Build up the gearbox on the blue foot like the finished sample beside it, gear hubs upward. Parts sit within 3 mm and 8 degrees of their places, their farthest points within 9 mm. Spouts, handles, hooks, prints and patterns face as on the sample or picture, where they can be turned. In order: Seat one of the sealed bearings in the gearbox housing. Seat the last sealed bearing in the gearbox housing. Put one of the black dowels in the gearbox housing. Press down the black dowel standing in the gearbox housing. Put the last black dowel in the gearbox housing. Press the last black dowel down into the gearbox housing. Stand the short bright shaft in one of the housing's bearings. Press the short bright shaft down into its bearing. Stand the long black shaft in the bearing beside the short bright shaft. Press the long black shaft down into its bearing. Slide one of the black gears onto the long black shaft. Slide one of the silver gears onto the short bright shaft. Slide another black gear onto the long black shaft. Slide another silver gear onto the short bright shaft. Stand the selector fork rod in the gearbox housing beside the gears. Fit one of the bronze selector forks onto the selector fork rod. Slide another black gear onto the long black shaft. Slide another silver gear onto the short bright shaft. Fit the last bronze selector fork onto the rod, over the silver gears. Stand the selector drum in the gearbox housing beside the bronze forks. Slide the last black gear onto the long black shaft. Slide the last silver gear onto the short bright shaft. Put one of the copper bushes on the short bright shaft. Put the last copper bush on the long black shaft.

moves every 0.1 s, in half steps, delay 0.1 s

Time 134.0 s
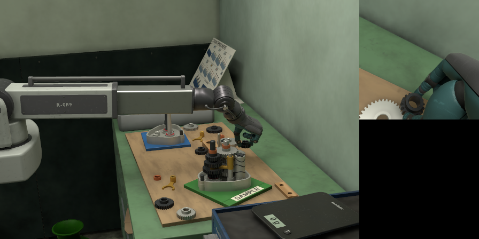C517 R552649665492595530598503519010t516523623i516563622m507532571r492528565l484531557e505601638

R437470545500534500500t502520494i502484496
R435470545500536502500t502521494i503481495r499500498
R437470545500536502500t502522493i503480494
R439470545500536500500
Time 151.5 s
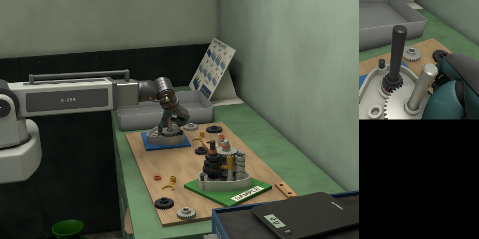C517 R487647710473593526573502568051t517496622i515591622m507533570r493528565l483531556e460601665

R502420498t499504500m500501511r499501505l499501510
R502418498t499504500m500502511r499502509l500501507
R502430500t499503500m500503508
R502450500m500503506r500502506l500500505
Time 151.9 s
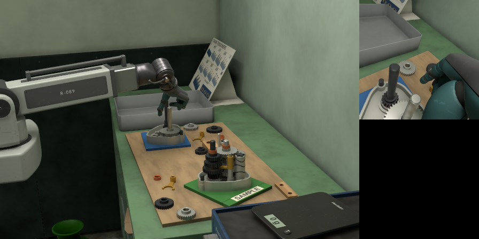C517 R487630710473593526573502568049t516499622i515594621m507534582r491530573l482531564e460588665

R502474498l500501506
Rr500501502
hold
hold
R508480503t500499500i500502500
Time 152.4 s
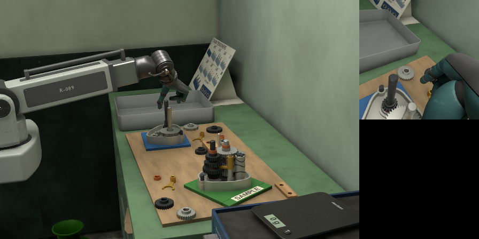C517 R487625710473593526573503568050t515500622i515594621m507536586r491531578l482532570e460582665

R517464509
R538478523498498500500
R559502538498496498500
R574520547498496498500
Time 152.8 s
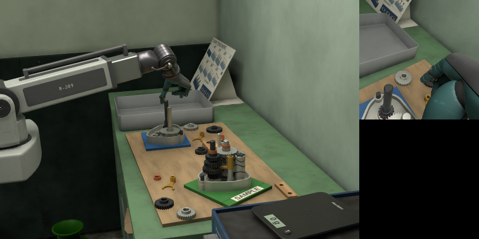C517 R491620712472593525573503569051t515500622i515595621m507536586r491532578l482532570e465578668

R578528548498496498500
R580532550498494496500
R580532552498494496500
R580534550498496496500
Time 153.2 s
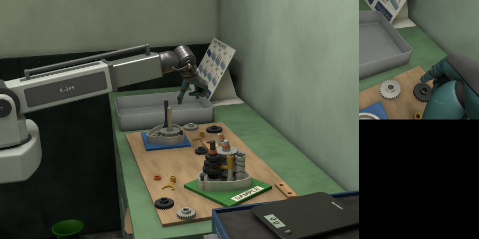C517 R507626723473594522570503572051t515500622i515596621m507536586r491532578l482532570e482582679

R578538548498496496500
R571550543498496496500
R563564539
R546576529500498498500
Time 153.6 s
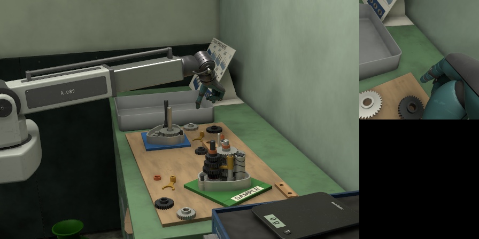C517 R524635734474595519567504574051t515500622i515596621m507536586r491532578l482532570e499588690

R531580518500498498500
R517570509
R506550502500500498500
R502526498
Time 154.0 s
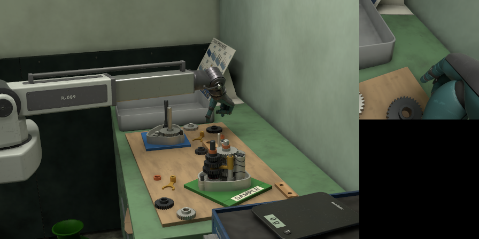C517 R531651739474595518566504575051t515500622i515596621m507536586r491532578l482532570e507603696

R500508498
hold
hold
hold
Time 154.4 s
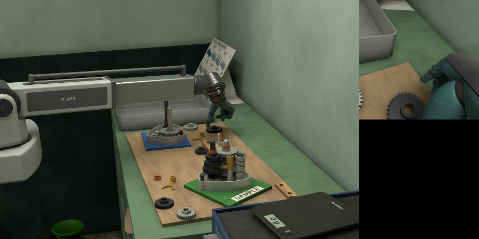C517 R531655740475595518566503575051t515500622i515596621m507536586r491532578l482532570e507606696

hold
hold
R500498498
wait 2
R502498498
hold
R500508498
R498522500
R500532502
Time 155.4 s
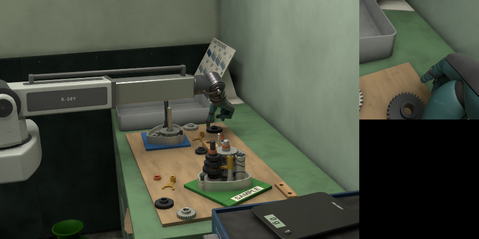C517 R531655739475595518566504575051t515500622i515596621m507536586r491532578l482532570e506606696

R502534500
R500526498
R500512498
hold
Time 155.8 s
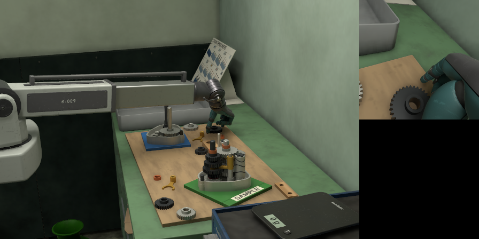C517 R531662740475595518566503575052t515499622i515596621m507536586r491532578l482532570e506612696

Rt500499500
hold
Rt500503500i500497501
Rt500507500i500493501
Rt500511500i500490502
Rt500512500i500490502
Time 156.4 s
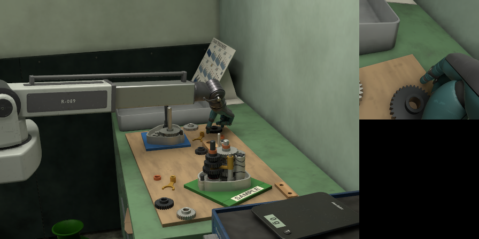C517 R531662740474595517566504575049t516500622i516593621m507536586r491532578l482532570e507612696

Rt499512500i499492501
Rt499511500i499490501
Rt499499500i499489500
Rt500497500i500488500
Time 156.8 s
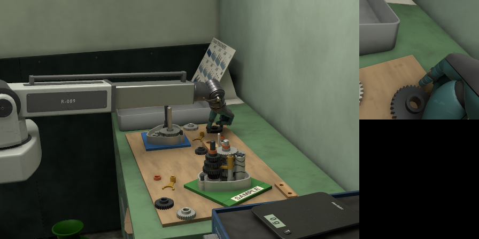C517 R531662740475595518566503575041t515506622i515588622m507536586r491532578l482532570e506612696

Ri500488500
Ri500490501
Rt499502500
Rt500511500i501483500m500499498r500499497l500500499
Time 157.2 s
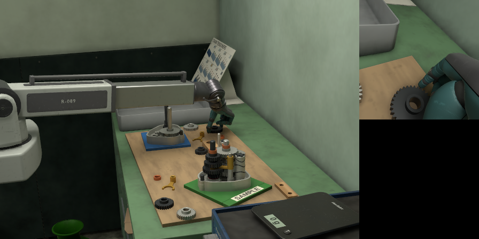C517 R531661740475595518566503575041t516504622i515585623m507536586r491532578l482532570e506612696

Rt500518499i502476498m500498496r500499496l501499496
Rt500520498i502474497m500498496
Rm500498496r500499496l502500496
R500506496t501517498i502477497m500498496r500499496l502500496
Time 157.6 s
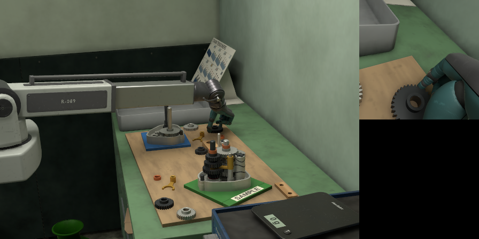C517 R531661740475595519566502575032t516509622i515579623m507535583r491531575l483531566e506612696

Rt501518498i502476497m500498496r500499496
Rt500519497i502475496m500499496r500499496l501499496
Rt500518497m500499496r500499496l500499496
R500496496m500499496r500499496
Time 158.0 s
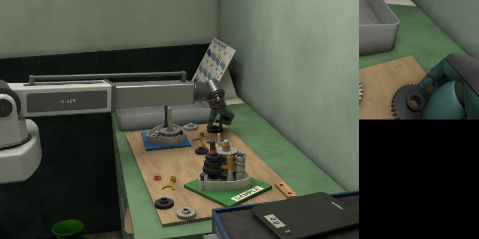C517 R531661740475595518566503575030t516511622i515580623m507533578r492529571l484531561e506612696

R498478496m500499496r500499496l500500498
R489462493m500499496r500499496l500501498
R477454490
R461446483m500500497r500500496
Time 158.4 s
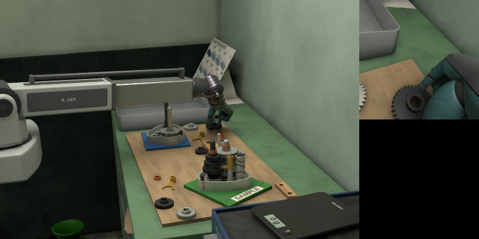C517 R529656739475595518566503575030t516510623i514579623m507532573r492528567l483531558e505608696

R446438478
R438432475
R434428473m500501498r500501497
R434430473
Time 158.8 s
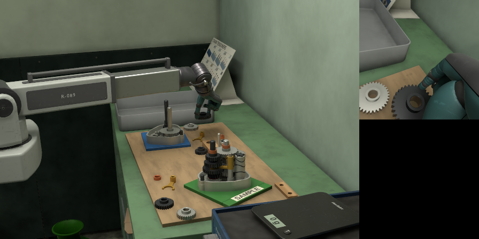C517 R517643735475595518566503575030t516510623i514578623m507532571r492528565l483531557e494597691

R434430473
R434428473
R436432475
R444442476
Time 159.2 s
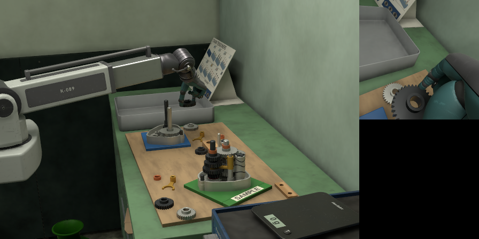C517 R502628729475595518566503575030t516510623i514578623m507533570r492529564l483531557e479584685

R458454481
R477470490
R492486495t499519497
R500496498
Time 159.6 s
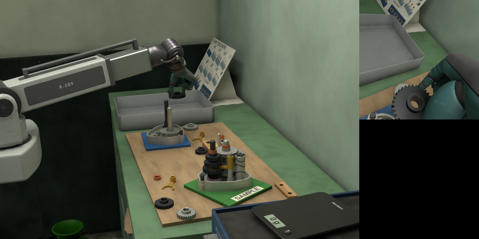C517 R494620726475595518566503575030t516510623i514578623m507533570r492529564l483531557e470576682

hold
hold
hold
R481500493502500502500
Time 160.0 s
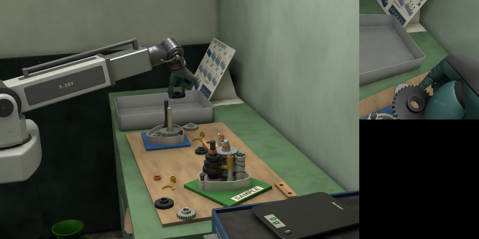C517 R494620726475595518566503575030t514510623i514578623m507533570r492529564l483531557e470576682

R461504489
R453506487502500502500
R459508489502500502500
R475512492
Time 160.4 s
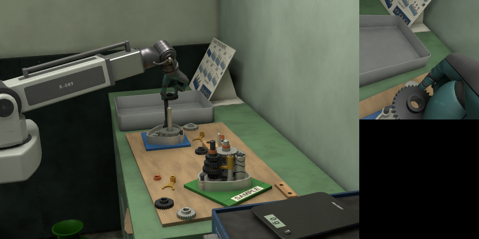C517 R486621724474595519566503575030t514510623i514578623m507533570r492529564l483531557e463577680

R492518495
R500526498
R504530500
R504530500
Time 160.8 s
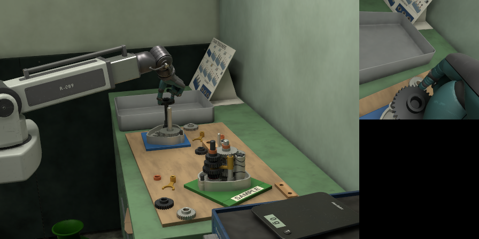C517 R483626724474594520566503575031t514510623i514578623m507533570r492529564l483531557e460581678

R504534500
R504542500
R502550498
R502554498
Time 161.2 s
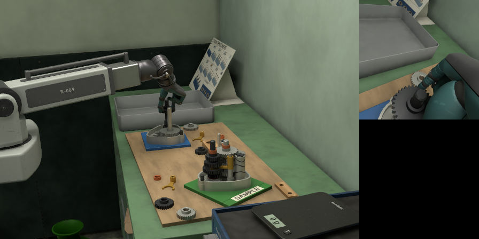C517 R484635724473594520566503575031t514509623i514578623m507533570r492529564l483531557e460588679

R502554498
R502544498
R502532498
R502516498
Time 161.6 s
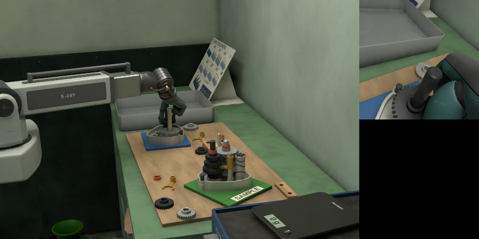C517 R484646724473594520566503575031t514509623i514578623m507533570r492529564l483531557e460597679

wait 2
R502504498t500515497i503482498r500500499
Rt500505500i501494500l501500500
Rt500499500i499500500r499500500l499500500
Ri499501500r499500500l500500501
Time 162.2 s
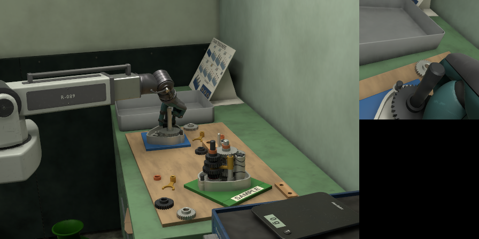C517 R484647724473594520566503575031t515509623i515579623m507533570r492529564l483531556e460599679

Rt499499500r500500499l500500501
Ri500501500r501500500l501500500
Rt499498500i500502500
Rt500498500
R502496498
R502482498t501502499i501503500m500501508r499501506l499501504
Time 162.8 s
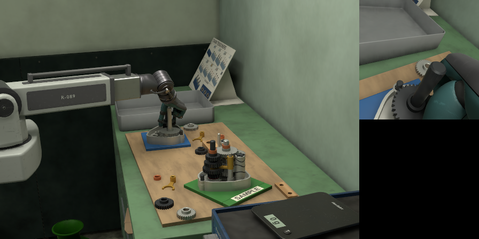C517 R484647724474594520566503575036t514506623i514582623m507533570r493529565l483531556e460599679

R502466498t501504499i501502500m500501511r499501507l500500506
R502448498t500505499m500502512r499501505l500500508
R502436498t500504500m499503510r499502508l500500510
R502424498
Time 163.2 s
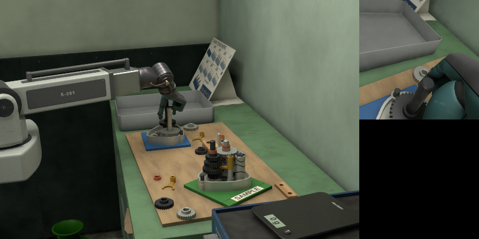C517 R484638724474594520566503575034t515509622i515584623m507534581r492530571l483531563e460593679

R502420500r500500504
R502434500m500501502r500500502
R502454498r500500501l500501502
R502474498l500501502
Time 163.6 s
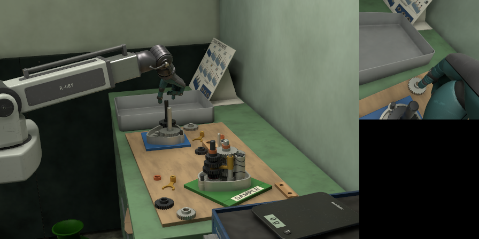C517 R484623724474595519566503575033t515511622i515584623m506536586r491531578l482531569e460580679

hold
hold
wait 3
R504502498
hold
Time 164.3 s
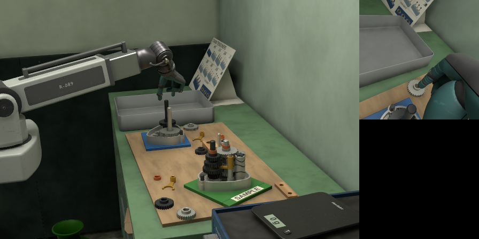C517 R484621724474594520566503575033t515511622i515584623m506536586r491531579l482532570e460578679

R502500498
hold
hold
R504502476500502500500t500499500i500501500
R506506449502504502500t500495500i500504500
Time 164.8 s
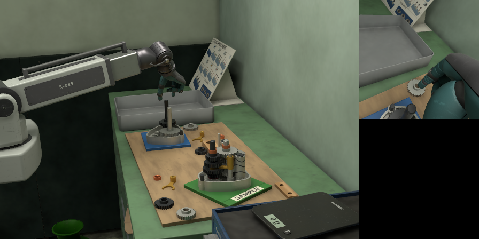C517 R484621724474594520566503575033t515511622i515584623m506536586r491531579l482532570e460578679

R508510423502506502500t500494500i500505500
R511514405500510500500
R512514397500510500500
R512514395500510502500
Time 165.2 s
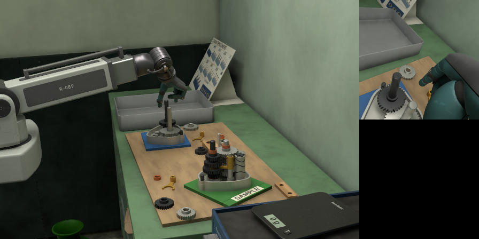C517 R486624706474594522571502571041t515506622i515589622m506536586r491531579l482532570e459580666

R514514395500510502500
R512514395498508500500
R512514395498508500500
R514514393500510502500
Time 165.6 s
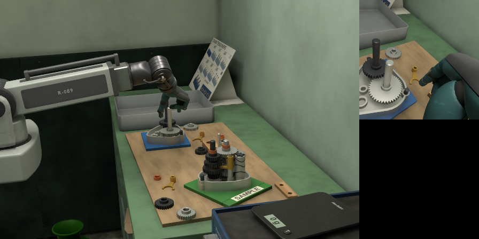C517 R488627684476594524575502566042t515505622i515589622m506536586r491531579l482532570e458583647

R514514393500510502500
R512514395498510500500
R512516395498510500500
R512516395500510502500
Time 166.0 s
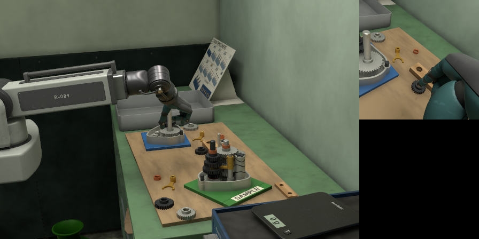C517 R491630660477594527580502560042t515505622i515589622m506536586r491531579l482532570e458585629

R512514395500510502500
R514514395498510500500
R512516395498508500500
R512516395498508500500
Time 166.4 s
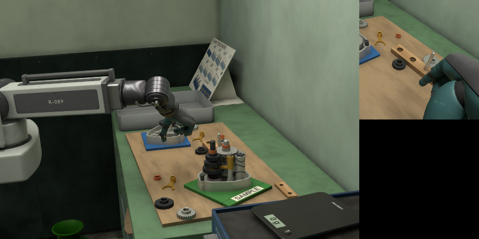C517 R493633637479593529585502553042t515505622i515589622m506536586r491531579l482532570e458588611

R514514395498510502500
R514514395500510502500
R512516395500510500500
R512516397498510500500
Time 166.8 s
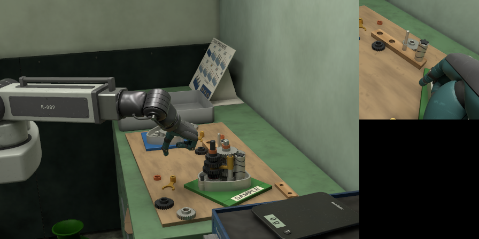C517 R495636614481593531588503547042t515505622i515589622m506536586r491531579l482532570e459591592

R512514397498510502500
R512514397500510502500
R512514395500510500500
R512514397498510500500
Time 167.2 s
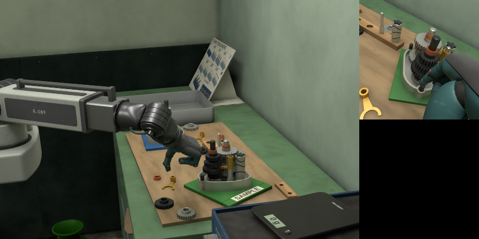C517 R498639591483593533592503540042t515505622i515589622m506536586r491531579l482532570e460593574

R513516401498508500500
R511514405500508500500
R510510421500508500500
R508508445498506502500
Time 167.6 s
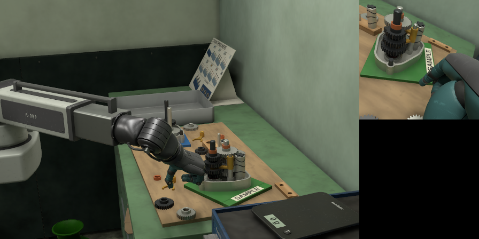C517 R500642570485592535594503534042t515505622i515589622m506536586r491531579l482532570e462596555

R504506474
hold
hold
hold
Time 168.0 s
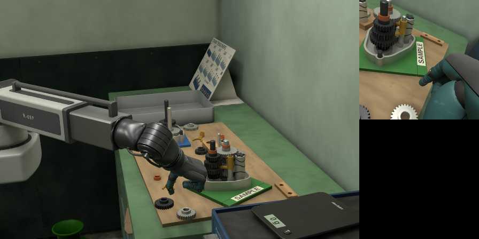C517 R501643564485593535595504532042t515505622i515589622m506536586r491531579l482532570e463597549

hold
hold
R502500502
R502500504
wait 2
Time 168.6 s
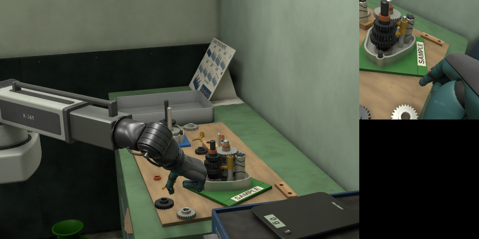C517 R501643565485593534595504532042t515505622i515589622m506536586r491531579l482532570e463597549

hold
R502520502
R502540504
R504550504
R504550504
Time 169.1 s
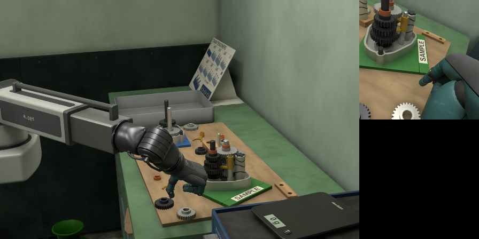C517 R501648565485593534595504532042t515505622i515589622m506536586r491531579l482532570e463600550

R502548502
R500542502
R500536502
R502530502
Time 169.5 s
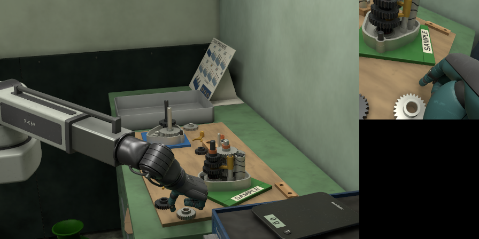C517 R501658565485593535595504532042t515505622i515589622m506536586r491531579l482532570e463609550

R502518502
hold
hold
Rt500505500i500496501
Rt500508500i500493501
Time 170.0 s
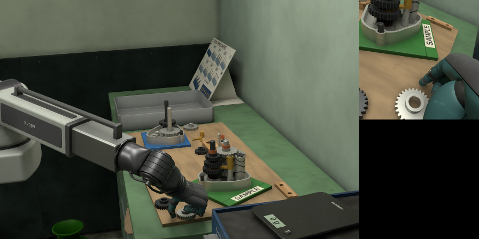C517 R501662566485593534595504532042t515505622i515589622m506536586r491531579l482532570e463612550

Rt500511500i500490501
Rt500511500i500488501
Rt499508500i500487500
R502504500500500500500t499498500
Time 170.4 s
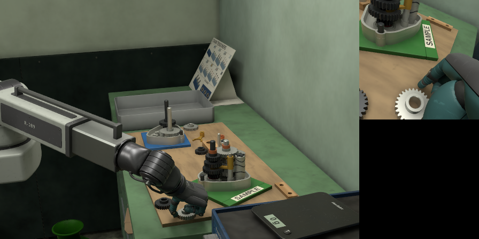C517 R501661566485593534595503532032t516512622i515583623m506536586r491531579l482532570e463612550

Rt499493500
Ri500490500
Rt499503499i500496500r500500499
Rt500513498i501488499m500499497r500499496l501500498
